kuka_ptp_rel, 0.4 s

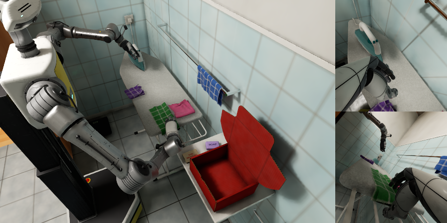R joints 32 43 -76 80 9 26 34, 575 -74 17, 21 58 -79, 27 74 61, 63, tips 12 11 134, 25 91 135, 7 90 135, -12 91 132. L joints 0 81 -13 117 68 -53 120, 571 483 232, 35 -71 -61, -35 -70 62, 26, tips 15 -30 134, 25 -71 136, 7 -72 135, -11 -72 131. Torso joints 897. Base. Camera 283 -881 999, 24 67 -70, 92 -39 -6

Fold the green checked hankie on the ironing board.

R: PTP_REL {A1 0.32, A2 -0.80, A3 -0.02, A4 -0.25, A5 -0.01, A6 -0.60, A7 0.08}
R: GRIP(62.8)
L: GRIP(25.7)
